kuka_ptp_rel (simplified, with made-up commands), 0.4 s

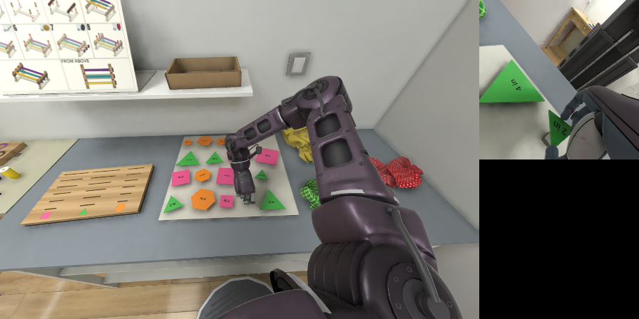R joints 105 39 -141 97 -47 72 44, 373 -206 47, 0 0 -100, -98 22 0, 23, tips 13 15 91, 14 63 91, 6 37 54, -8 35 49, -18 35 44. Torso joints 640. Base. Head -28 47. Camera 122 -40 561, 60 -32 -73, -47 -88 0

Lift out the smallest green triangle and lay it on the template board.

PTP_REL {A1 -4.08, A2 3.91, A3 5.18, A4 -0.61, A5 -0.63, A6 -1.95, A7 8.05}
GRIP(8.2)
